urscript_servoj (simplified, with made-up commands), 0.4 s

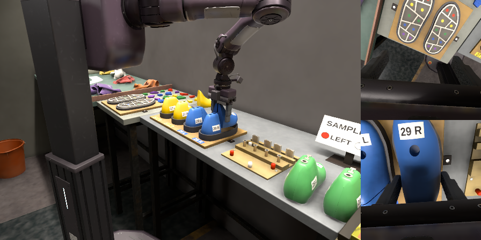R joints 97 71 -123 119 -65 -11 -24, 361 -307 91, 0 0 -100, -35 -94 0, 67. L joints 143 51 -143 98 -79 29 125, 482 357 329, 0 0 -100, 0 -100 0, 110. Torso joints 870. Base. Camera -516 -690 430, 78 52 -35, 55 -83 0
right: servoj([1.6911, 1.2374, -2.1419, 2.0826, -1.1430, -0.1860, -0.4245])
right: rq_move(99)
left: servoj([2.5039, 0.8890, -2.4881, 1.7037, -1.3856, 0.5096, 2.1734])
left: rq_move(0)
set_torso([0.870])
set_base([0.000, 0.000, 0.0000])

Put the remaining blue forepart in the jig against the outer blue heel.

right: servoj([1.6830, 1.2358, -2.1429, 2.0854, -1.1344, -0.1968, -0.4218])
right: rq_move(122)
left: servoj([2.5044, 0.8901, -2.4884, 1.7046, -1.3857, 0.5090, 2.1733])
set_base([0.000, 0.000, 0.0002])
